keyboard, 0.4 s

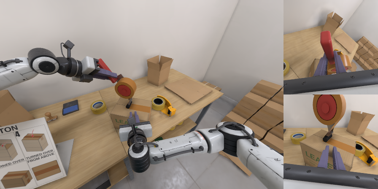R -47 419 345, -15 37 92, 99 0 16, 14. L -153 244 453, 53 55 65, 81 -55 -21, 22. Base. Camera 589, 0 63 78, 100 0 0

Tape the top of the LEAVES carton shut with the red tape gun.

L> a57 f10 w13 k1 l6 x22
